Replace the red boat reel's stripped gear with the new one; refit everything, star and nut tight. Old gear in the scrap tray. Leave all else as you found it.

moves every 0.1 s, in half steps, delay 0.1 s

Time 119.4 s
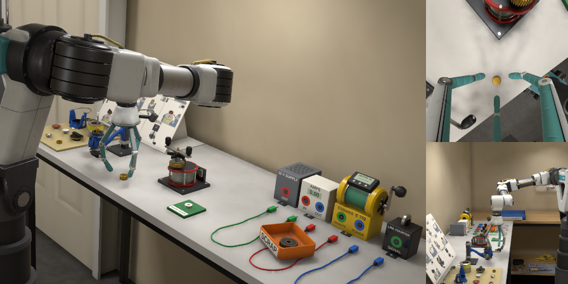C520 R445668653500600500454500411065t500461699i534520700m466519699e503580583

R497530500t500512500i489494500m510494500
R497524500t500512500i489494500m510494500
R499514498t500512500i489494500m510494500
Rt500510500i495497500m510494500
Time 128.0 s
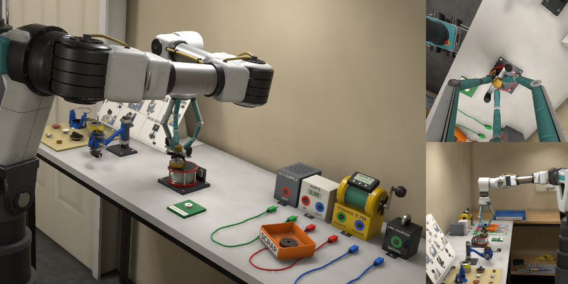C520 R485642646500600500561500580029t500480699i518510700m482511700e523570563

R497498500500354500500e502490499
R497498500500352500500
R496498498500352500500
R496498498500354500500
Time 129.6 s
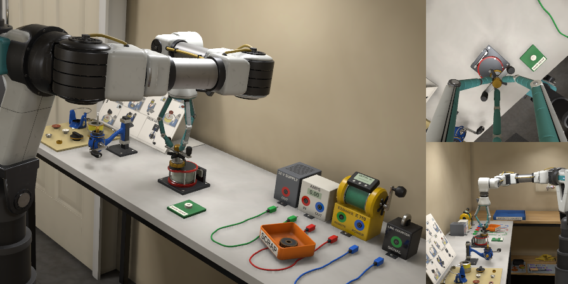C520 R485642646500600500454500411029t500480699i518510700m482511700e523566563

R497502500500354500500
R496502501500362500500
R497500500500400500500
R497500500500444500500
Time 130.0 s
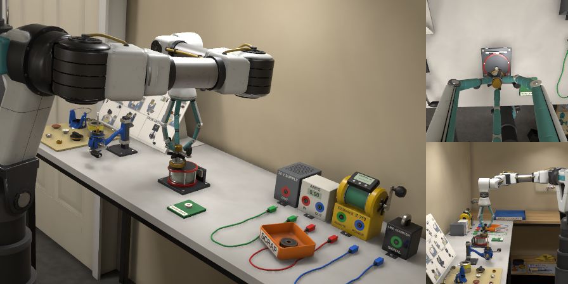C520 R485643646500600500531500405029t500480699i518510700m482511700e523566563

hold
hold
hold
hold
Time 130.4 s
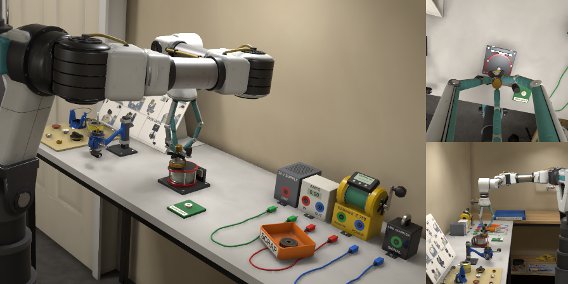C520 R485643646500600500546500411029t500480699i518510700m482511700e523566563

hold
hold
R497496500500504500500i498499500m502499500
R497496500500508500500t500504501i495498500m505497500
R497496500500512500500i495498500
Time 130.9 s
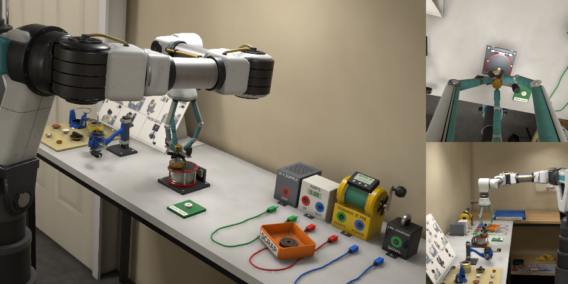C520 R485643646500600500546500411028t500480699i518510700m482510700e523566563

R496498498500520500500t500504500i495498500m505497500e503496495
R496498498500554500500i496498499m504498499
R499498498500594500500t500508497i489494496m510494496
R499498498500624500500t500513495i482491492m515489493
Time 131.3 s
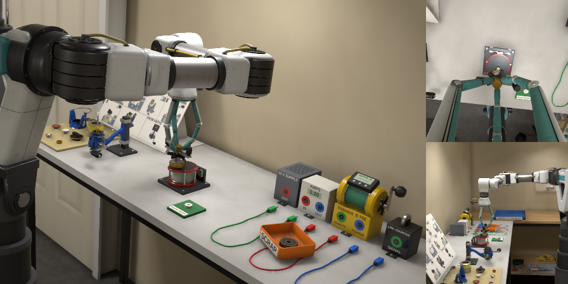C520 R485643646500600500534500406022t500483700i515508700m486509700e523565563

R499498498500638500500t500509496i485494494m511491495e500504500
R497498500500644500500t500509497i486495495
R496496498500646500500
R497496500500646500500m512492495
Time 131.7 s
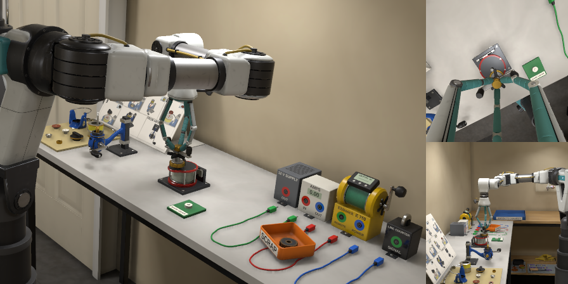C520 R485643646500600500462500407019t500484699i514507699m486508700e523566563

R497496500499646498500e500502500
R497498500499646498500
R497496500499646498500
R497496500500646500500t500510497i486494495m513491495
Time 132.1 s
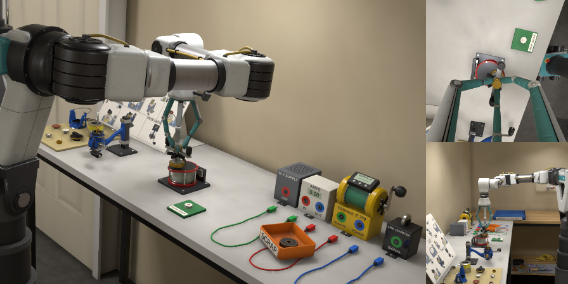C520 R485643646500600500407500465019t500484699i514507699m486508699e523567563

R497498500500646500500i485494495
R497498500500646500500m513490494e502504496
R497498500499646498500
R497496500499646498500
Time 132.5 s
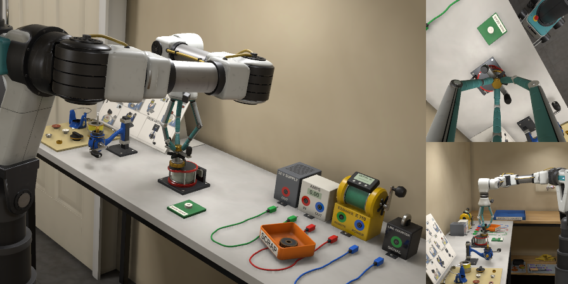C520 R485643646499600500410500544019t500484699i514507699m486508699e523569563

R499496498499646498500
R497496497500646500500t500511497i484494494m514490494
R497498497502646499500i483494494e502508496
R497498497502646499500m515490494
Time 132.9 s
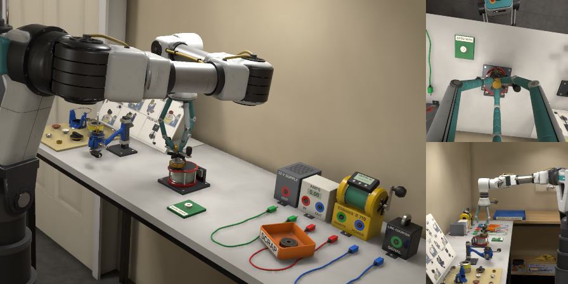C520 R485643646500600500471500596019t500484699i514507699m486508699e523570563

R497498500500646500500i483493494
R497498500500646500500
R497498500500646500500t500511496i482492493m516489493e500508497
R497496500500644500500t500512496
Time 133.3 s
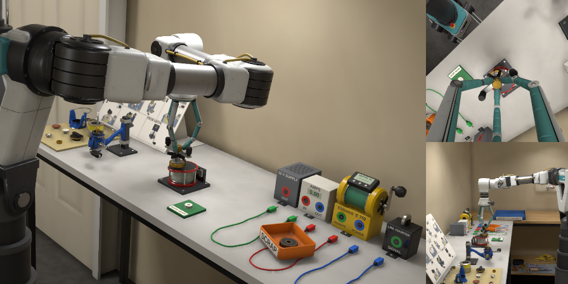C520 R485643646500600500551500586019t500484699i514508699m486508699e523572563

R499496498500644500500m517488493
R499498498500646500500i481492493
R497498497500646500500e500510497
R496498498500646500500
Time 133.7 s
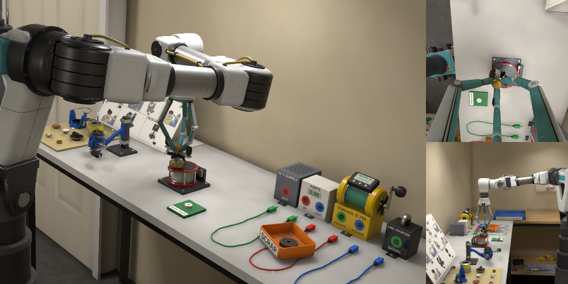C520 R485643647500600500598500522019t500484699i514508699m486508699e522573563

R496496498500638500500
R496498498500600500500
R496498498500556500500
hold
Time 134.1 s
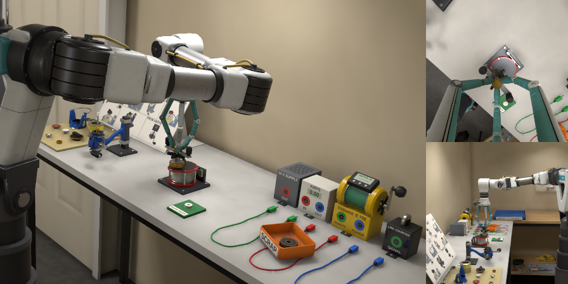C520 R485643646500600500586500449019t500484699i514508699m486508699e522575562

hold
hold
hold
R496496498t500506499i490496497m509494497
R496494498499494498500t500499500i499500500m500500501
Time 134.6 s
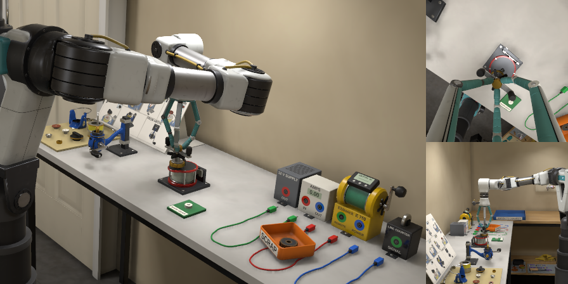C520 R485643646500600500581500441019t500484699i514508699m486508699e522575562

R496492498500458500500i501500500m499500500
R497492500500416500500t500499500i501501500m499501500e503486500
R499492498500384500500t500498499i501501499m498501499e503484500
R499492498502370499500t500498500e503484500
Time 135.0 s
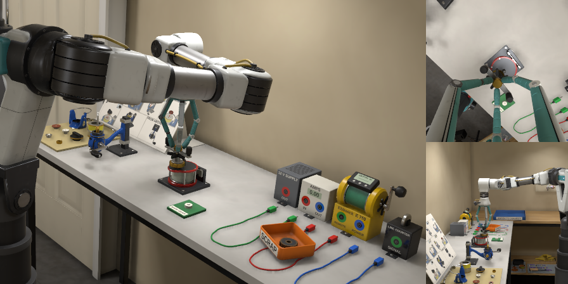C520 R485643646500600500594500465023t500482699i516510700m485509700e522575563

R497494500500364500500e503486497
R497496500500362500500i502501500m499501500
R497498500500362500500t500499500m499501500
R497498500500362500500
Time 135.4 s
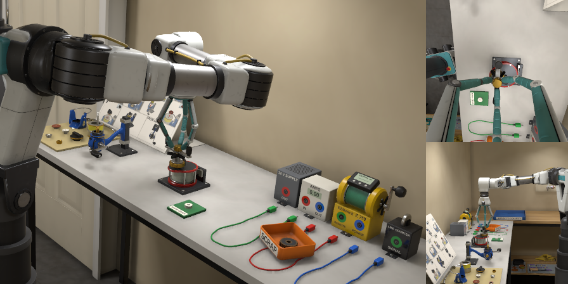C520 R485642646500600500592500539027t500480699i517510699m483510699e523572563

R499498498500364500500e503490497
R499496498500364500500
R497496500500362500500
R497496500500362500500
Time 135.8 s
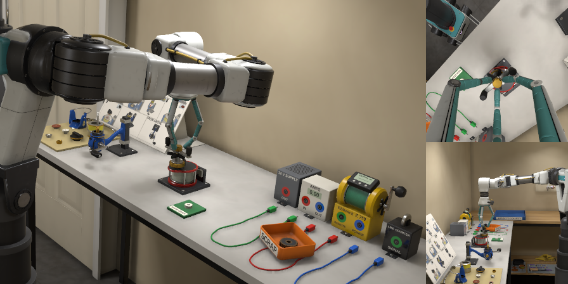C520 R485642646500600500538500592028t500480699i518511699m482511699e523571563

R497498500500362500500e502492499
R497498500500362500500
R499498498500362500500
R496498498500362500500
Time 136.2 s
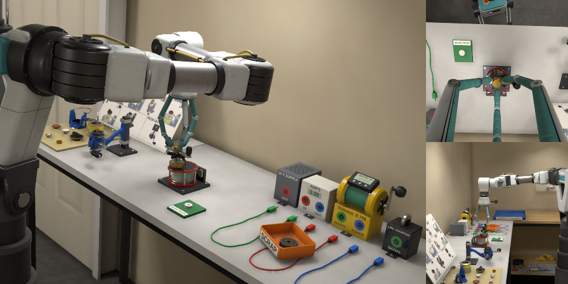C520 R485642646500600500462500593028t500480699i518511699m482511699e523569563

R497498500500362500500e502492499
R497498500500362500500
R497498500502362499500
R497498500502364499500
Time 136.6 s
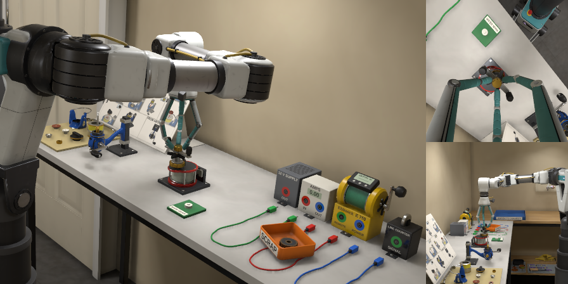C520 R485642646500600500408500539028t500480699i518511699m482511699e523568563

R499498498500364500500e502492499
R499498498500362500500
R497498500500362500500
R496498498500362500500
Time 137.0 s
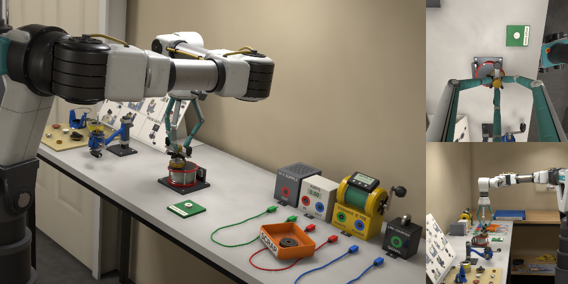C520 R485642646500600500407500464028t500480699i518511699m482511699e523567563

R496498498500362500500e502490499
R497500500500362500500
R497500500502362499500
R497502500502362499500
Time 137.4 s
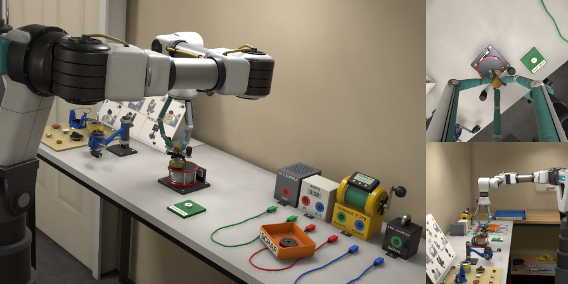C520 R485642646500600500459500409028t500480699i518511699m482511699e523566563

R496502498500362500500
R496502498500370500500e500496500
R497500500500406500500
hold
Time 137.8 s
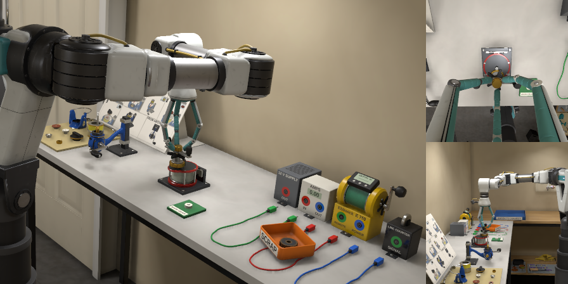C520 R485643646500600500532500405028t500480699i518511699m482511699e523566563

R499498498500478500500
hold
hold
hold
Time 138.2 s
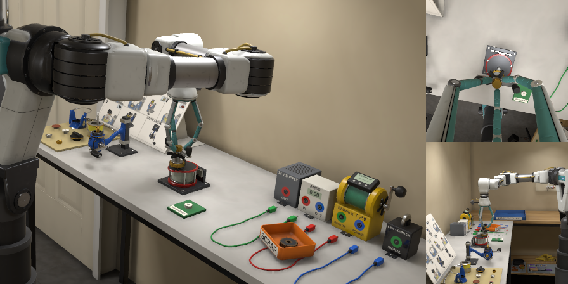C520 R485643646500600500546500411028t500480699i518511699m482511699e523565563

hold
R496498498500506500500t500503500i496498500m503497500
R496498498500510500500
R496498498500512500500t500503500i496498500m503498500
R497498500500520500500t500503500i496497500m504498500
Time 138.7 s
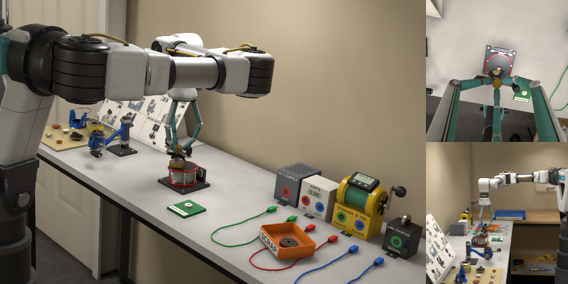C520 R485643646500600500543500410023t500482699i515509699m485508699e523565563

R497498500500556500500t500502500i496497499m504498499
R497498500500596500500t500507498i489494496m510494496
R497498500500624500500t500512496i483492493m515490494e500506500
R497498500500638500500t500513496i482492493m515489494
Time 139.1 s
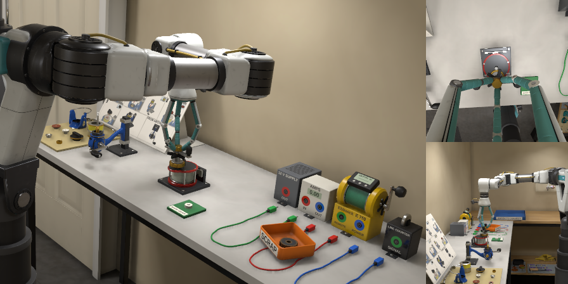C520 R485643646500600500510500401020t500483699i515507699m487508699e523566563

R497498500499644498500t500512496
R497498500499646498500m515489494
R497498500499646498500i483493494e498506501
R497498500502646499500
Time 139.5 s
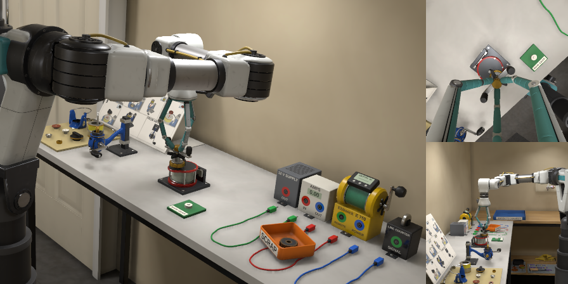C520 R485643646500600500436500423019t500484699i514507699m487508699e523567563

R497498500502646499500
R497498497500646500500e500506500
R499498498500646500500
R497498500500646500500
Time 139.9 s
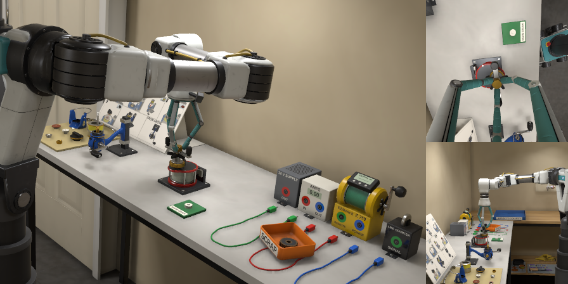C520 R485643646500600500400500495019t500484699i514508699m486508699e523568563

R497498500500646500500t500507498i488496496m510492496e502506496
R496498498500646500500
R496498498500646500500
R497498500500646500500m510492496
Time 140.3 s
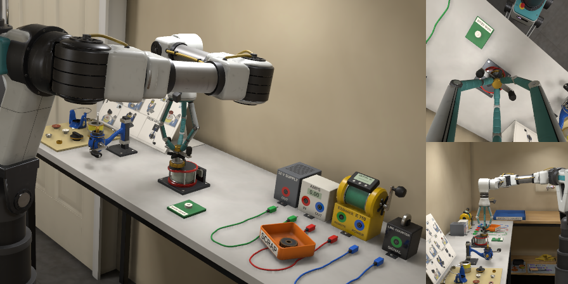C520 R485643646500600500428500570020t500484699i514508699m486508699e523569563

R497498500500646500500e500510497
R499498498500646500500
R499498498500646500500
R497498500500646500500e500508497
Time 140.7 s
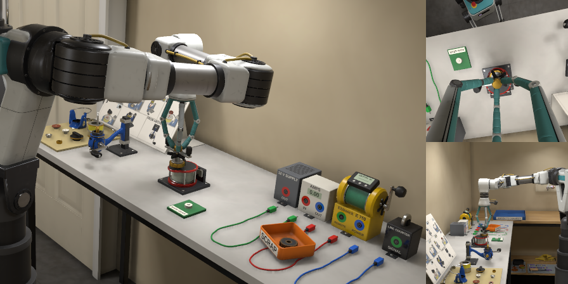C520 R485643646500600500502500600020t500484699i513509699m486507699e523571563

R496498498500646500500
R496498498500646500500
R496498498500646500500
R496498498500644500500e500510497
